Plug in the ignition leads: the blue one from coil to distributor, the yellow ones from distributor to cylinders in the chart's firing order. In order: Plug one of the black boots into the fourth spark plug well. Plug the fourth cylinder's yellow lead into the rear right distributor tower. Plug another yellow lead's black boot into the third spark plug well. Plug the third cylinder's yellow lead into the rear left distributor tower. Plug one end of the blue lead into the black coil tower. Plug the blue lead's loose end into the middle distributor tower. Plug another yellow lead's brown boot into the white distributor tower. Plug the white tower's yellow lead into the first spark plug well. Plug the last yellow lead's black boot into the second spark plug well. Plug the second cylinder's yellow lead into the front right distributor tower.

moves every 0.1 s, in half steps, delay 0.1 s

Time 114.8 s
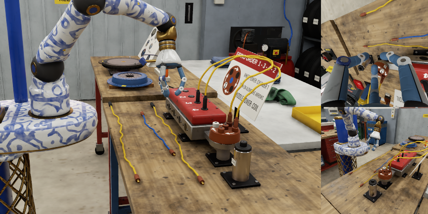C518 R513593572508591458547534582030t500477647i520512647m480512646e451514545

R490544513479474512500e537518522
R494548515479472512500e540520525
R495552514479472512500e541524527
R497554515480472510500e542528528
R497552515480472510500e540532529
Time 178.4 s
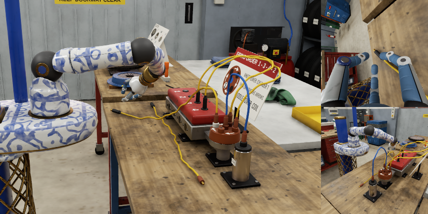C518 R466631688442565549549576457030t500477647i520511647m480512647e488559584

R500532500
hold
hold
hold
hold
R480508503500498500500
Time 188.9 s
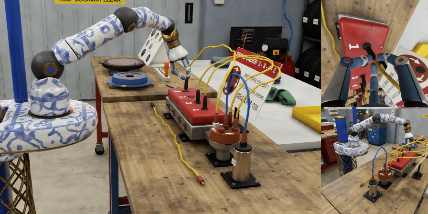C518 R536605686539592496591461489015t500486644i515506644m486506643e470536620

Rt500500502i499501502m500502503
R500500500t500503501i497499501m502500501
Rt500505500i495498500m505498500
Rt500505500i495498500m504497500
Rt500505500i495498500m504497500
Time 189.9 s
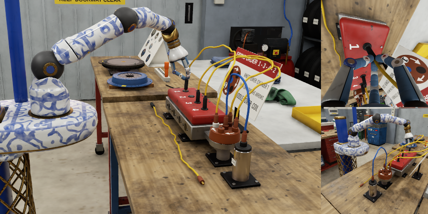C518 R536605686538592496592461488006t500489646i510506646m490505646e470536620

R493526501
R498536501t500504498i492494496m507495497
R503544500t500504498i491493495m508494496
R504550499498500501500t500504499i490491495m509493495
R501540502t500502500i488490494m512492494
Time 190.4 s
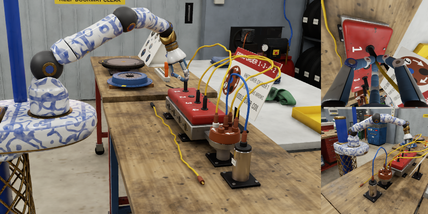C518 R534608686539592496591461488005t500495642i510509646m490508646e470536620

R501536502t500499502i489491494m510491495
R506534498t500496503i492492496m507492496
R511534494
R513534497
R516534501
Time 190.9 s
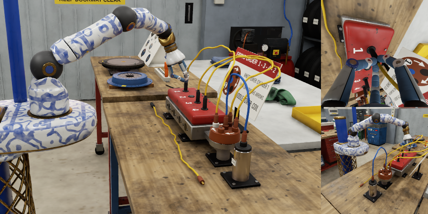C518 R534609686540591496591460488004t500498641i510510647m489510646e470535620

R514534505
R511534507
hold
R509534505
hold
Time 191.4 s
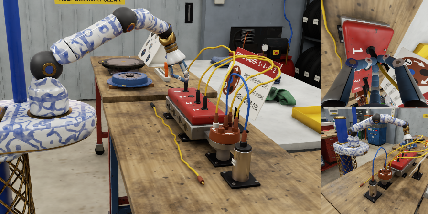C518 R534609686540592496591460488005t500498641i510509647m489510646e469536621

hold
R507522502e509514498
R504512502e506506495
R500502500e505500496
R497496500
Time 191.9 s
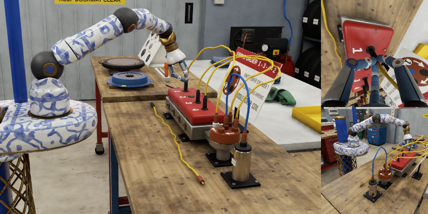C518 R534609686539592495591460488004t500496642i510508647m488508646e470536620

R497496500t500499501i491493494m510493495
R498498501500500500500i490494494
Rt500496501i495498496m506498497
Rt500488502i503503499m498503499
Rt500483503i509507500m492506500
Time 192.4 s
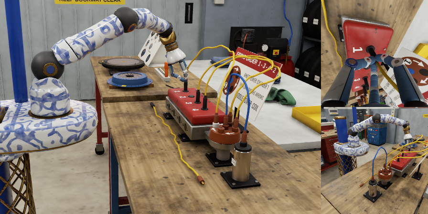C518 R534608686539592495591461488005t500493644i510504646m488505646e470536620

Ri510507501m492506500
Rm493505501
Ri503502501m497502501
hold
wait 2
R483480501
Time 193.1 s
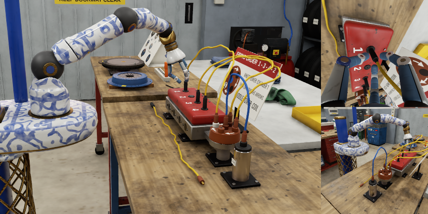C518 R534608686539592495591461488030t500477646i520511647m480512647e470536620

R464460503
R448442505
R439436509502504503500
R435450515507512509500
R437470521515520516500
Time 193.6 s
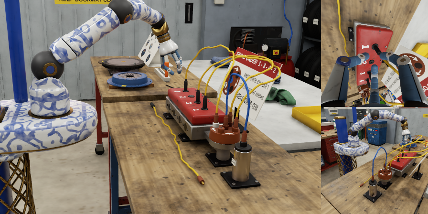C518 R523597688538592496591461487030t500477646i520511647m480512647e464527618

R447484523519524518500
R454492523517524519500
R456494524519524521500e505502494
R456496524520526520500e507500489
R459498522520526520500
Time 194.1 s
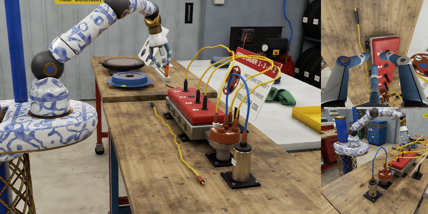C518 R508592694523597505591481463030t500477646i520511647m480512647e462523617

R460502523520524520500
R464506523520524520500
R469510522519524521500
R476514521517524519500
R480518523519524518500
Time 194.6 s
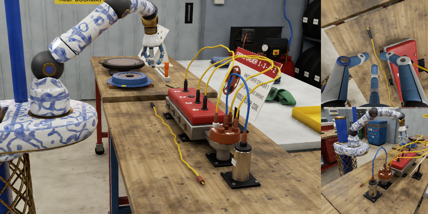C518 R497593702508598520580506440030t500477646i520511647m480512647e464523614

R484524522520524520500
R489528521520524520500
R494532522520524520500
R498536524520524520500
R503540523520524520500
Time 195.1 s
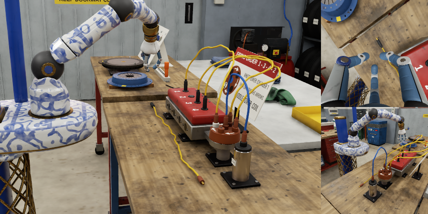C518 R493600709497593537561531427030t500477646i520511647m480512647e467526611

R504544522519524518500e527532486
R506544521521524517500
R506544524522524518500
R506544524520524520500
R504544522519524518500
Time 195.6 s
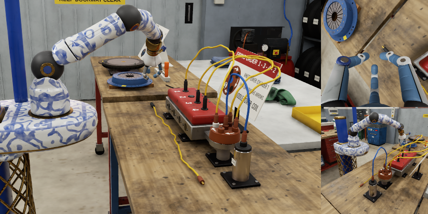C518 R494610715493584554538552424030t500477646i520511647m480512647e474534608

R504544522519524518500
R507546522519524518500
R516556518515518513500
R523562513509510508500
R525556509505506504500
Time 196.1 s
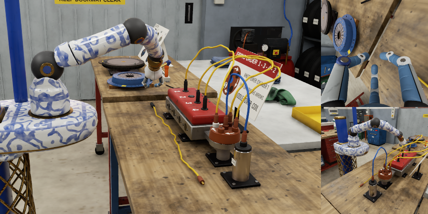C518 R497625722493571570509570429030t500477646i520511647m480512647e480546608

R521546504
R511526501
hold
hold
hold
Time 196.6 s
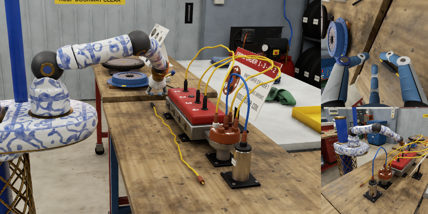C518 R501635724493569572506572431030t500477646i520511647m480512647e483556609

hold
hold
R490516487500496500500
R483536475500494500500
R484544472500494500500e513528477
R482544476e513532480
